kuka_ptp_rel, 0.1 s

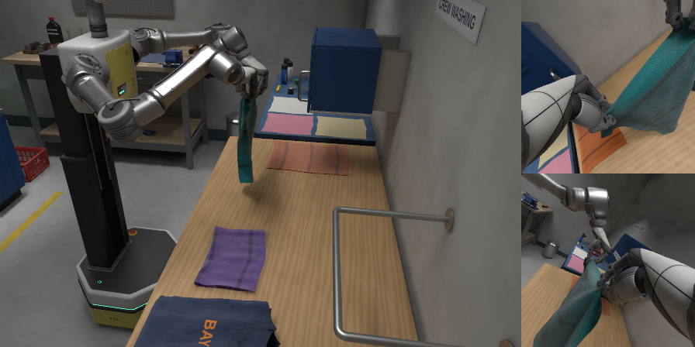R joints 61 60 -33 102 112 -60 -26, 661 -145 1256, 9 40 -91, 24 88 41, 0, tips 18 48 133, 32 58 135, 6 62 137, -11 52 132. L joints 79 49 -65 116 59 -79 76, 661 56 1191, -3 -8 -100, -99 17 2, 0, tips 17 -41 135, 26 -54 136, 4 -53 135, -12 -51 132. Torso joints 826. Base. Camera 922 -1509 1749, -13 85 -51, 99 16 1

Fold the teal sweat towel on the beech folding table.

R: PTP_REL {A1 -0.19, A2 0.17, A3 -0.90, A4 1.01, A5 -2.22, A6 1.62, A7 2.25}
L: PTP_REL {A1 -0.50, A2 0.51, A3 -0.19, A4 1.14, A5 -3.00, A6 -0.16, A7 1.46}
